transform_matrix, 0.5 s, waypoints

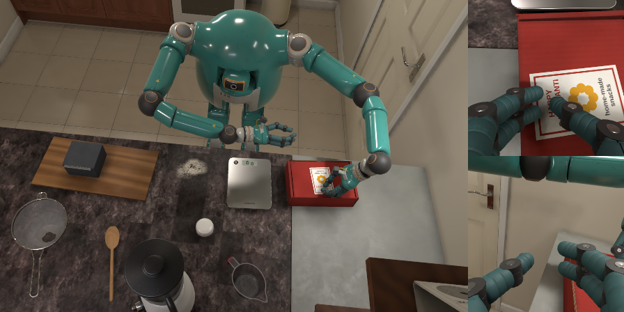R 381 218 165, -20 97 -10, 94 22 24, 24, tips 0 -21 146, 12 20 147, -12 20 147. L 557 365 99, -2 -49 -87, -100 3 1, 6, tips 0 12 145, 12 -11 146, -12 -12 147. Base. Camera 1223 34 1317, -53 -1 -85, -9 100 4
right matrix: -0.261 0.944 -0.202 0.381 0.047 0.222 0.974 0.218 0.964 0.244 -0.102 0.165; gripper: 0.024; thumb: 0.000 -0.021 0.146; index: 0.012 0.020 0.147; middle: -0.012 0.020 0.147
left matrix: -0.019 -1.000 -0.025 0.557 -0.869 0.029 -0.493 0.365 0.494 0.012 -0.870 0.099; gripper: 0.006; thumb: 0.000 0.012 0.145; index: 0.012 -0.011 0.146; middle: -0.012 -0.012 0.147
base: 0.000 0.000 0.000

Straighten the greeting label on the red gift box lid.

right matrix: -0.260 0.944 -0.202 0.381 0.047 0.222 0.974 0.218 0.964 0.244 -0.102 0.165
left matrix: -0.019 -0.999 -0.025 0.561 -0.869 0.029 -0.494 0.345 0.494 0.012 -0.869 0.101; thumb: 0.000 0.013 0.146; index: 0.012 -0.011 0.147; middle: -0.012 -0.011 0.147
